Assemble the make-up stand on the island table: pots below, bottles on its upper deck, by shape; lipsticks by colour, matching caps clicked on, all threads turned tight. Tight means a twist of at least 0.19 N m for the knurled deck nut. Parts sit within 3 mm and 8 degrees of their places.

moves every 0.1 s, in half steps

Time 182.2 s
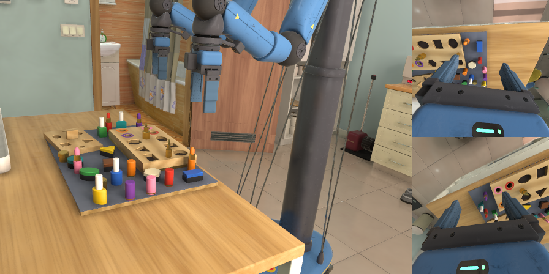C518 R464546550500600500532500405094e523509600 L504546452500600500533500405094e562512502

hold
B501501501
B504505503
L500500500 B509511505
B514517508
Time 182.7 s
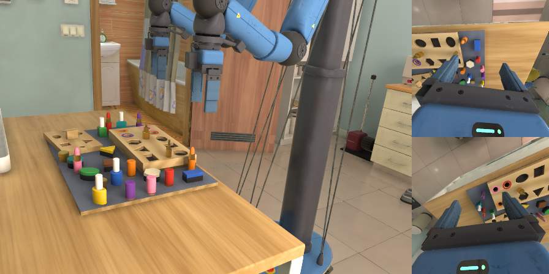C518 R463546546500600499533499406094e521509597 L504545448500600499534499406094e561512499

B518522510
B522526513
B525530515
B527534517
B529536518
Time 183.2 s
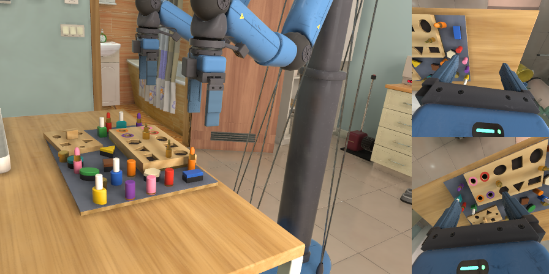C518 R458546518500600500539500408094e514509575 L505546423500600500539500408094e559512479

B531538519
B532540519
B533541520
B534541520
B533540520
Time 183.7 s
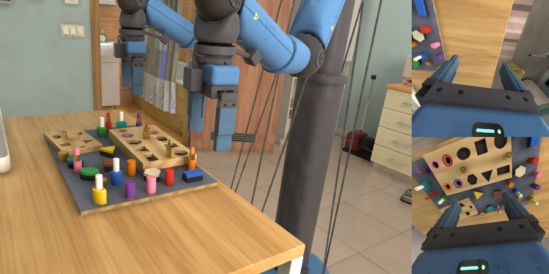C518 R454546480500600500546500411094e506509542 L508546389500600500546500411094e558512450

B531539519
B530537519
B528534517
B525530515
B521527513
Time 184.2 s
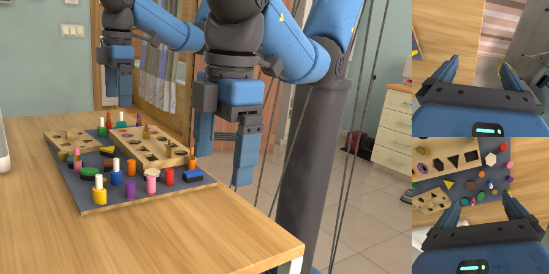C518 R453546448500600500551500414094e501509512 L513546360500600500552500414094e559512423

R500498504 B518522511
B514520511
B509517509
B505511505
hold
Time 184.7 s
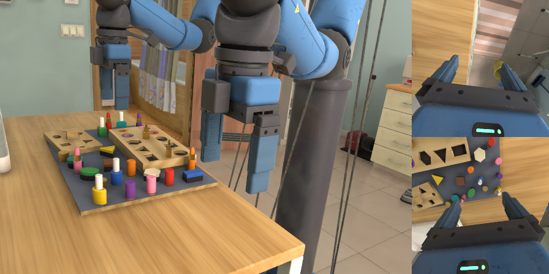C518 R454545438500600499554499416094e499508496 L516544352500600499554499416094e560511410

hold
hold
hold
hold
hold
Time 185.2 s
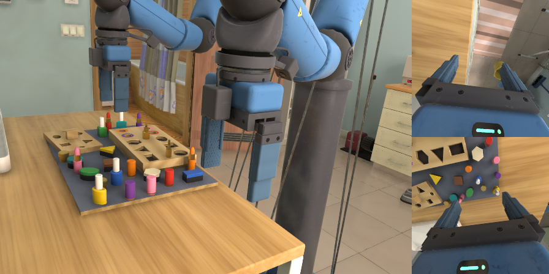C518 R454545438500600499553500415094e499508495 L515545351500600500554500416094e560511409

hold
hold
hold
hold
R497506499 L497506499 B500500500
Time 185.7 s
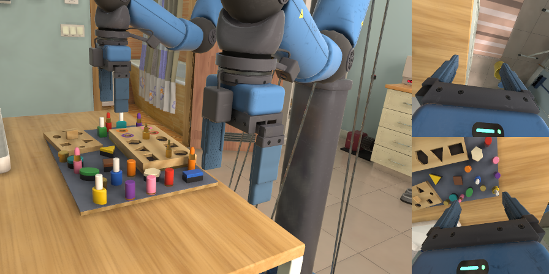C518 R454545437500600500554500416094e498508496 L516546350500600500554500416094e560511409

R497518499e506530526 L497518499e506526522
R498534497e505546525 L498534497e504542523
R499544494e505554525 L499546494e503552521
R498542492e505554525 L498544492e503550521
R499532494e505542525 L499532494e503538521
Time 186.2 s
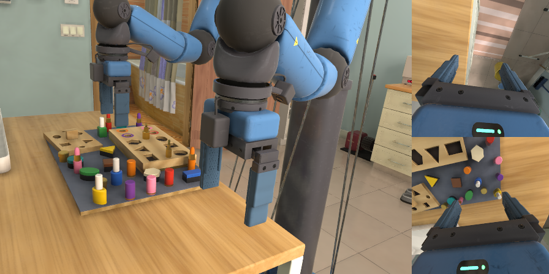C518 R454553437500600500553500416094e498516496 L516554351500600500554500416094e560519410

hold
L498504497
hold
hold
hold
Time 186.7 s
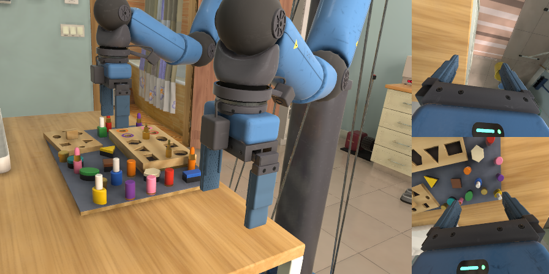C518 R454555437500600500553500415094e499517496 L516554351500600500554500416094e560520410

E496500
E478500
E448501
E414502
E387502
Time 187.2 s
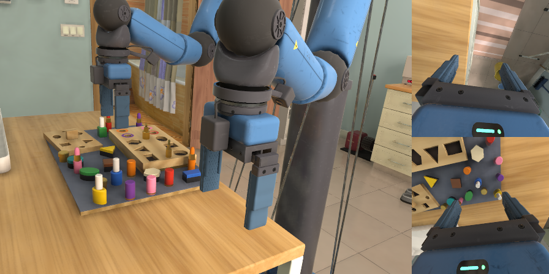C518 R454555437500600500553500416094e499517496 L516555351500600500554500416094e560520410

E371502
E371502
E385502
E413502
R497504495 E449501
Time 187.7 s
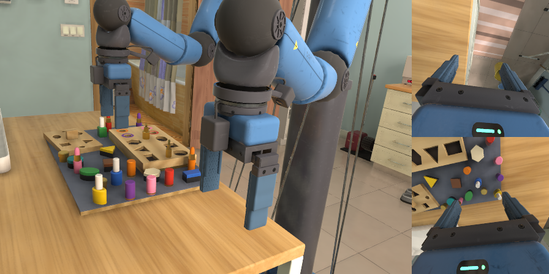C518 R454555437500600500553500416094e499517496 L516555351500600500554500416094e560520410

hold
hold
hold
hold
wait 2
R490520513500504500500
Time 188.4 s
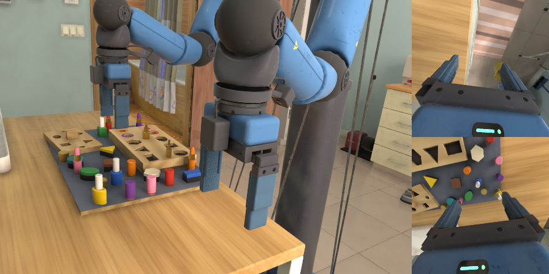C518 R454555437500600500553500416094e498517496 L516555351500600500554500416094e560520410

R484538534500508500500
R475554555500514500500
R467562568500516500460
R467568572500516500460
R472572565502516500460
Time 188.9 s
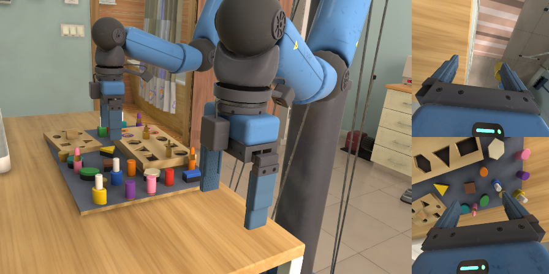C518 R448568453500600499543499410094e501522508 L516555351500600500554500416094e560520410

R481576540502512500500
R490576515500504500462
R496566503
R498552498
R499530496
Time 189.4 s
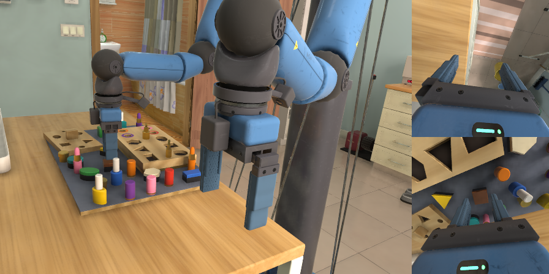C518 R445586460500600500538500408048e502524512 L516555351500600500554500416094e560520410

hold
hold
hold
hold
R497506494
R497508494
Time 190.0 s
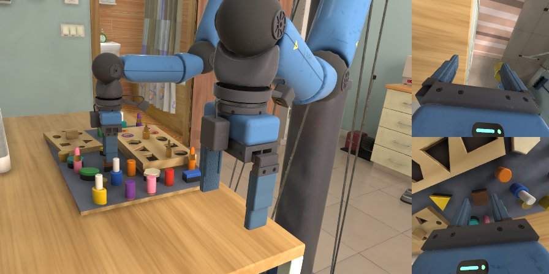C518 R445587459500600500538500408048e502524511 L516555351500600500554500416094e560520410

R497506494
hold
hold
R498506498
R500514500502502500500
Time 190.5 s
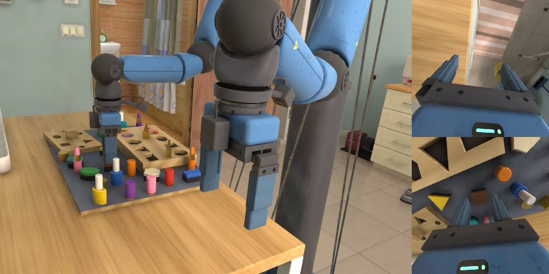C518 R445588459500600500538500408048e501524511 L516555351500600500554500416094e560520410

R502522500
R500524498
R498520498
R498516498
hold
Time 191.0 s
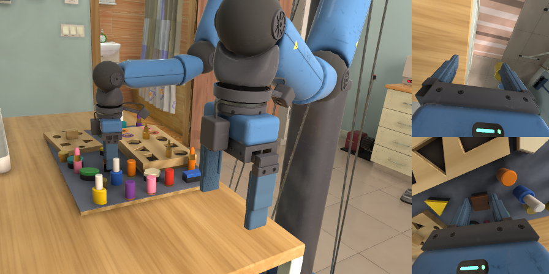C518 R445592460500600500538500407048e502524511 L516555351500600500554500416094e560520410

R497506496
R497506496500500500484
hold
hold
hold
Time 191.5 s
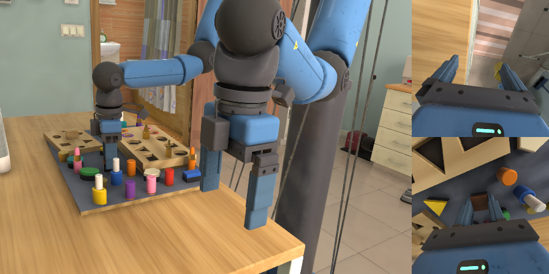C518 R445592460500600500538500407034e501524511 L516555351500600500554500416094e560520410

hold
hold
R502484500
R509464505500498498500
R528452520500496498500
R549452540500494500500
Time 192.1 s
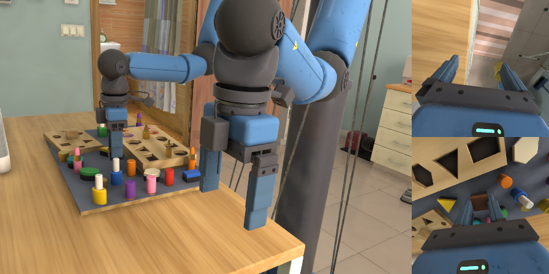C518 R450583463500600500539500408034e505525514 L516555351500600500554500416094e560520410

R566470555500490500500
R575492562502490500500
R579502564502490500500
R578504566500490498500
R577504564500490498500
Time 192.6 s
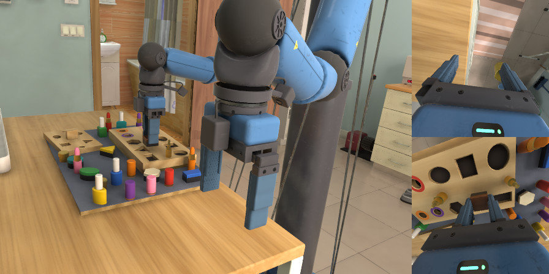C518 R471580482500600500548500412034e523530533 L516555351500600500554500416094e560520410

R573506559502490500500
R555512545502492500500
R535518529500494498500
R517514512
R504508500
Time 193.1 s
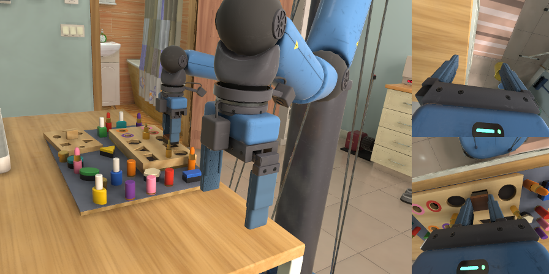C518 R482583492500600500553500415034e535529546 L516555351500600500554500416094e560520410

hold
hold
R499506496 L499506496
R500510496
R500514496
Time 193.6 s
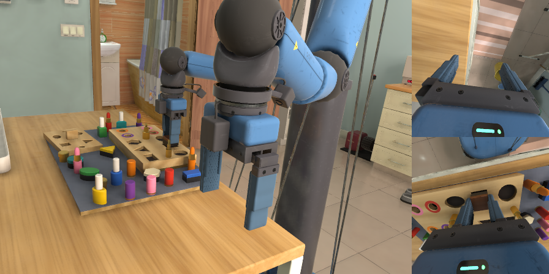C518 R482584491500600500553500415034e535529546 L516555351500600500554500416094e560520410

R498516498
R499514496
R499512496
R499510496
R500508498500500500513
